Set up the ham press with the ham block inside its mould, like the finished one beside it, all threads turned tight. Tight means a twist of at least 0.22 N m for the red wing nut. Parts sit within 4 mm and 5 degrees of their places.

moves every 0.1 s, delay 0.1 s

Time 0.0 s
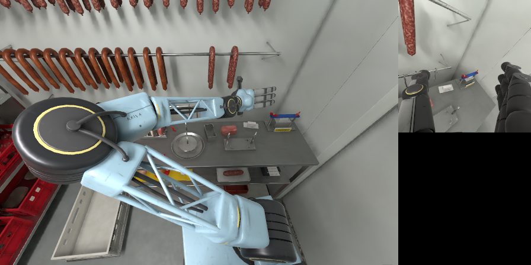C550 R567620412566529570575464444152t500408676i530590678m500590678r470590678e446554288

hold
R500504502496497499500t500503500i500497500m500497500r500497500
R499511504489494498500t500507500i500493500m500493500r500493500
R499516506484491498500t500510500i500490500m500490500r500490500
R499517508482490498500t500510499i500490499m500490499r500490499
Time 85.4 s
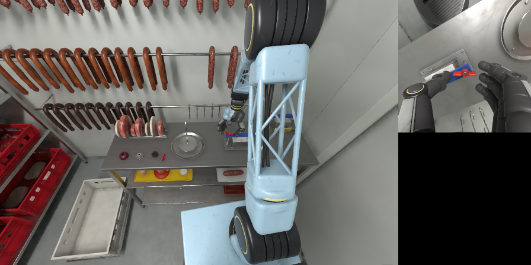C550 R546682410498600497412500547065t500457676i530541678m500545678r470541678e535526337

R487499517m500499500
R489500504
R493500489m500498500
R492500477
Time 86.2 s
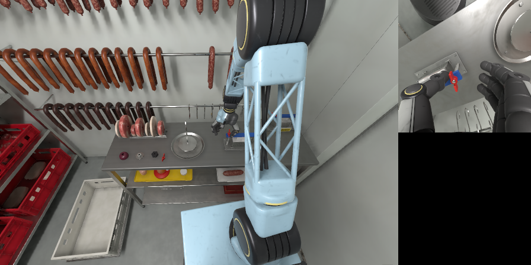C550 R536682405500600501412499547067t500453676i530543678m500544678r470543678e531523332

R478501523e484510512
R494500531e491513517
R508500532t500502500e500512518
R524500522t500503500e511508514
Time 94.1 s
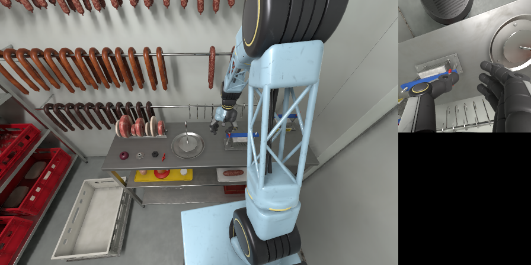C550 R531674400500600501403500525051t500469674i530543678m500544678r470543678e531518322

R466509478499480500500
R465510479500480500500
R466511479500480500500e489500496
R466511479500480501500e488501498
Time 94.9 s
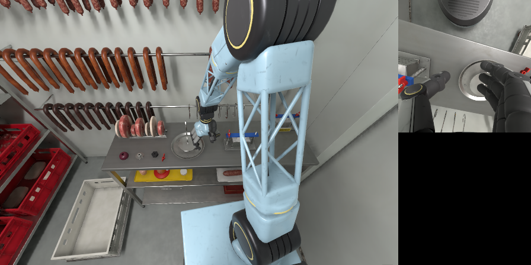C550 R503682384501600500405501469065t500455676i530543678m500544678r470543678e523518321

R462510488500480501500
R462511491500480501500
R461512492500480501500
R461511494500479500500
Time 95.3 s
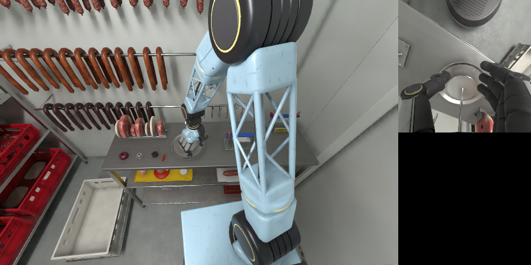C550 R488686379500600500418500443065t500455676i530543678m500544678r470543678e517521324

R461511496500480500500
R460511498500480500500
R461511499500480501500
R460510500500479501500
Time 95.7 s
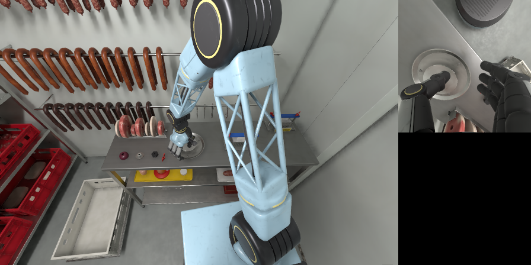C550 R474690378501600500434501425065t500455676i530543678m500544678r470543678e512524327

R461511501500480501500e481514512
R461511501500480500500
R460511500500480500500
R462510500500480500500
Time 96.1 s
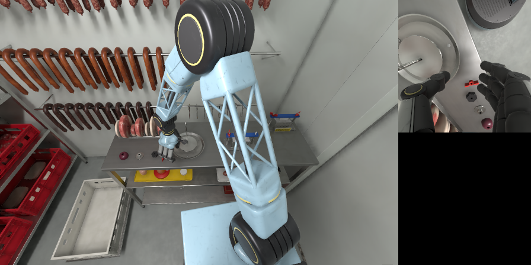C550 R457694378500600500458500409065t500455676i530543678m500544678r470543678e504530332

R465509500500482501500
R472507500500486501500
R485504500
hold
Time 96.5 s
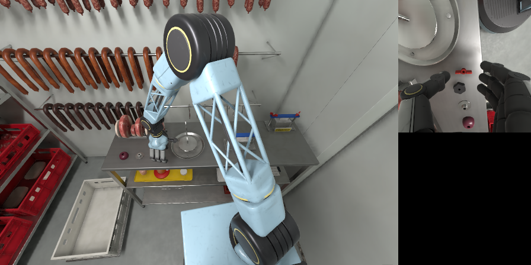C550 R443698378501600500482500402065t500455676i530543678m500544678r470543678e498536337

hold
hold
hold
R499515502500497500500
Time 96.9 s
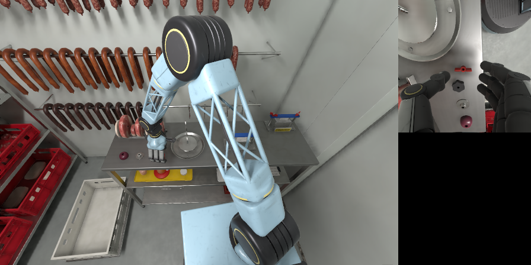C550 R442698378500600500484500401065t500455676i530543678m500544678r470543678e497536337

R498528503500496500500t500502500i500498500m500498500r500499500
R498533503500497500500t500501500i500499500m500499500r500500501
R499524501t500504500i500498500m500498500r500498500
R500512500t500501500r500499500
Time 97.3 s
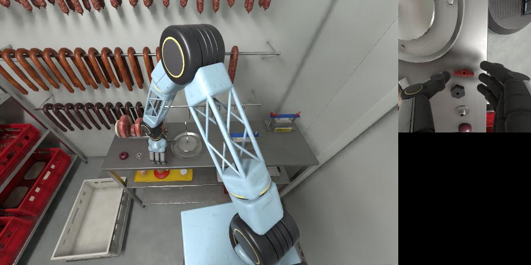C550 R442707378500600500487500401064t500455676i530542678m500543678r470543678e494542342

R500505500i500499500
Rt500505499i500497499m500496499r500497499
Rt500509498i500495499m500494499r500495499
Rt500512498i500493499m500493499r500493499
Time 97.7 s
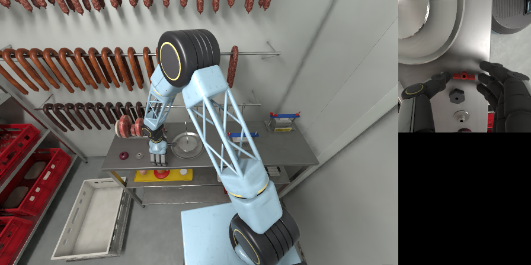C550 R441711379500600500488500401060t500458675i530541678m500541678r470541678e492544343

Rt500508499r500495500
Rt500497502i500499501m500501501r500500501
Ri500498501r500498501
Ri500496500r500496500
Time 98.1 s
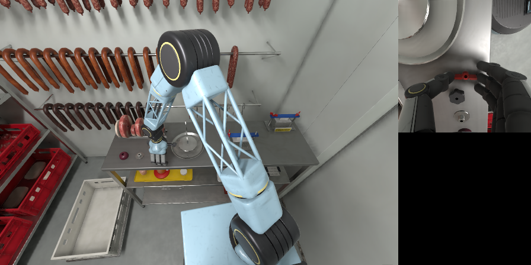C550 R441711379500600500488500401050t500465675i530535677m500538678r470536677e492544343

Ri500495500r500495500
Rt500499500r500496500
Rt500505499i500499500m500497500r500499500
Rt500510498i500498499m500494499r500498499
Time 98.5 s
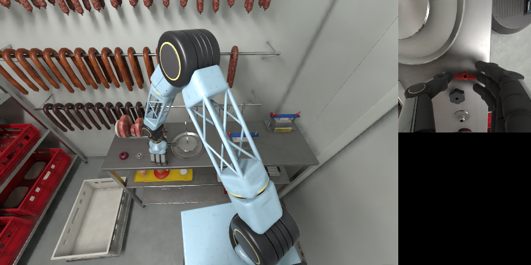C550 R441711379500600500488500401053t500461676i530531678m500538678r470532678e492544343

Rt500514497i500496499m500492499r500496499
Ri500496499
Ri500496500m500490499r500496500
Rt500509498i500497500m500488498
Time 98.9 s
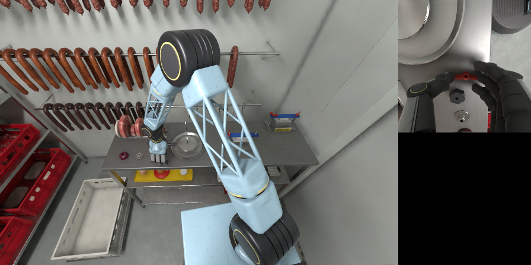C550 R441711379500600500488500401047t500467675i530528677m500538678r470529677e492544343

Ri500497500r500497500
Rt500509498
Rm500489498
R500497500t500507499m500490498r500501500
R500482500500504500500t500506499i500501500e504488490
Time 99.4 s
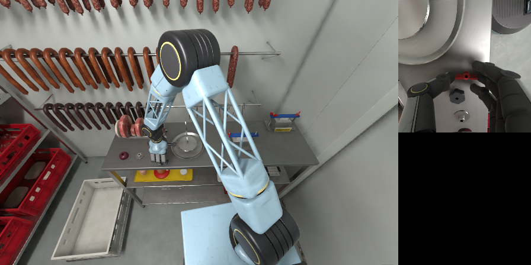C550 R441710379500600500488500401047t500468675i530524677m500538679r470525677e492544343

R501464500500508500500e511478481
R506450500500514500500t500505499i500502500m500491498r500501500e519469473
R514447500500518500500
R527453501500521500500m500490498
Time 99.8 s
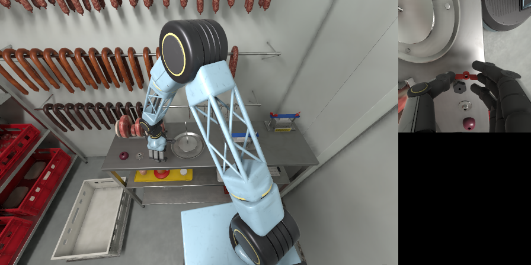C550 R442699379500600500477500403047t500468675i530525677m500538679r470526677e496536337

R539462500499521500500m500489498
R549474500499521500500t500506499
R554483501500521499500
R557490501500521499500
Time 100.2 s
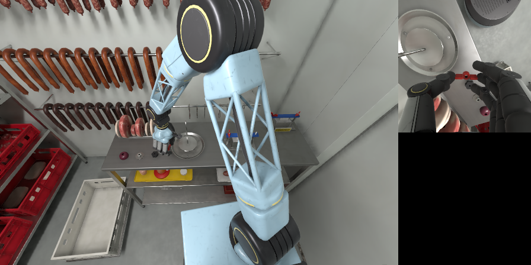C550 R456683379499600500450500413047t500467676i530526677m500538678r470526677e508524326

R557493501499520500500
R558494501499520500500
R558495501500520499500
R557494500500521499500e517490485
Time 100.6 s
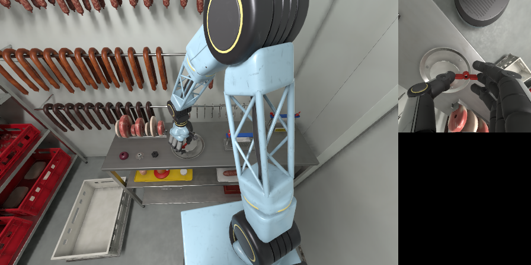C550 R479679379499600500428499431047t500467676i530526677m500538678r470526677e519519320

R557494501500521499500
R557494503500521499500
R557494505500520499500
R557494507500520500500
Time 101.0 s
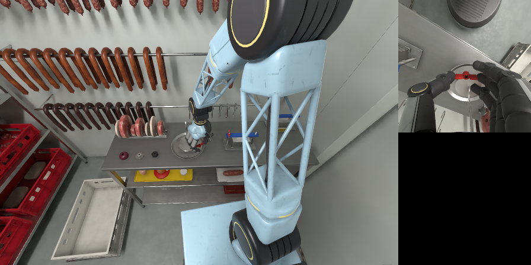C550 R502677380500600500411500455047t500467676i530526677m500538678r470526677e527515315

R556494510500521500500t500505498m500490498
R556494512500521499500
R555495515499521499500
R554494518500520499500t500507499i500499500m500489498
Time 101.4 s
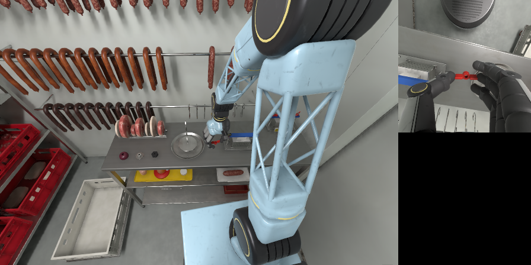C550 R525675383499600501401499483047t500467675i530526677m500538678r470526677e534513313

R554494521500520499500t500509498i500498500m500488498r500499500
R553494522500520499500t500510498r500498500
R552495522500521499500t500509498
R552495523500521499500t500508498m500490498e508506515
